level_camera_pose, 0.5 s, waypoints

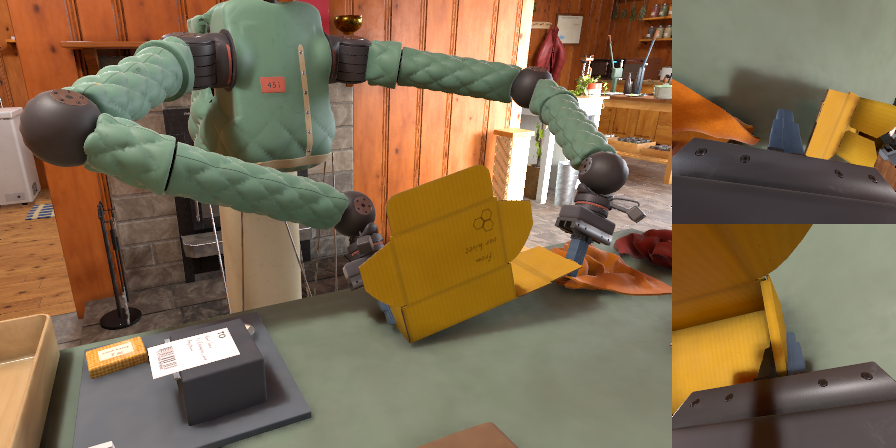R 103 444 748, 36 79 -49, -93 25 -28, 9. L 466 404 850, -35 86 -36, -85 -45 -26, 0. Base. Camera 470, 0 33 94, 100 1 0
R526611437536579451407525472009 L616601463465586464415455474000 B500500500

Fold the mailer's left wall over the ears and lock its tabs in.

R526612437529580448405516471000 L603590458455580461421444476019
